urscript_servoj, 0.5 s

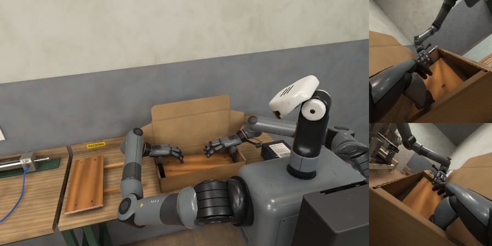R joints 57 49 -58 92 126 -46 -64, 567 12 908, 1 45 -89, 0 89 45, 96, tips 16 -33 111, 31 122 113, 6 123 115, -20 123 111. L joints 32 52 -13 80 115 -88 -73, 571 247 925, 1 -41 -91, 1 91 -41, 87, tips 16 8 123, 28 -94 125, 6 -95 125, -17 -95 121. Torso joints 629. Base. Camera -367 383 1688, 85 -19 -50, -24 -97 -5
servoj([0.9873, 0.8603, -1.0078, 1.5973, 2.2069, -0.8034, -1.1097]) # right
rq_move(0) # right
set_thumb([0.016, -0.033, 0.111]) # right
set_index([0.031, 0.122, 0.113]) # right
set_middle([0.006, 0.123, 0.115]) # right
set_ring([-0.020, 0.123, 0.111]) # right
servoj([0.5668, 0.9035, -0.2347, 1.4040, 2.0113, -1.5357, -1.2707]) # left
rq_move(25) # left
set_thumb([0.016, 0.008, 0.123]) # left
set_index([0.028, -0.094, 0.125]) # left
set_middle([0.006, -0.095, 0.125]) # left
set_ring([-0.017, -0.095, 0.121]) # left
set_torso([0.629])
set_base([0.000, 0.000, 0.0000])

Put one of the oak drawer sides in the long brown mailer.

servoj([0.9849, 0.8515, -1.0056, 1.5880, 2.2091, -0.8051, -1.1177]) # right
set_thumb([0.016, -0.030, 0.113]) # right
set_index([0.031, 0.121, 0.113]) # right
servoj([0.5612, 0.8943, -0.2697, 1.3837, 2.0059, -1.5117, -1.2993]) # left
rq_move(58) # left
set_thumb([0.017, -0.004, 0.126]) # left
set_base([0.000, 0.000, -0.0008])
